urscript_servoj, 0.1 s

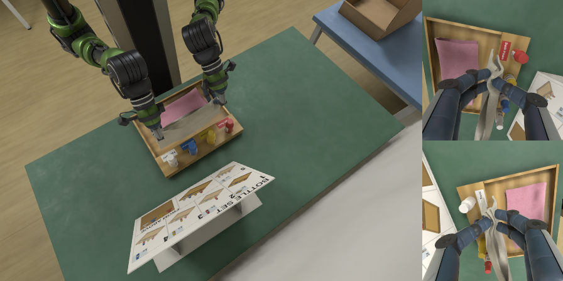R joints -13 -18 134 -13 -77 -162, 389 -172 185, 0 0 -100, -99 11 0, 4, tips 0 -10 142, 12 11 145, -12 11 145. L joints -37 -10 126 -26 -85 -143, 389 50 184, 0 0 -100, 99 10 0, 2, tips 0 7 142, 12 -11 146, -12 -12 146. Torso joints 722. Base. Camera 743 -199 844, -32 22 -92, 54 84 1
servoj([-0.2353, -0.3200, 2.3334, -0.2250, -1.3475, -2.8264]) # right
rq_move(247) # right
set_thumb([0.000, -0.010, 0.142]) # right
set_index([0.012, 0.011, 0.145]) # right
set_middle([-0.012, 0.011, 0.145]) # right
servoj([-0.6426, -0.1690, 2.2049, -0.4531, -1.4914, -2.4883]) # left
rq_move(251) # left
set_thumb([0.000, 0.007, 0.142]) # left
set_index([0.012, -0.011, 0.146]) # left
set_middle([-0.012, -0.012, 0.146]) # left
set_torso([0.722])
set_base([0.000, 0.000, 0.0000])

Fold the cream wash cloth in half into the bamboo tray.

servoj([-0.2384, -0.3221, 2.3304, -0.2278, -1.3434, -2.8220]) # right
rq_move(255) # right
set_thumb([0.000, 0.002, 0.136]) # right
set_index([0.012, -0.002, 0.140]) # right
set_middle([-0.012, -0.002, 0.140]) # right
servoj([-0.6422, -0.1724, 2.2031, -0.4537, -1.4867, -2.4858]) # left
rq_move(255) # left
set_thumb([0.000, -0.006, 0.136]) # left
set_index([0.012, 0.001, 0.140]) # left
set_middle([-0.012, 0.002, 0.140]) # left
set_base([0.000, 0.000, 0.0001])
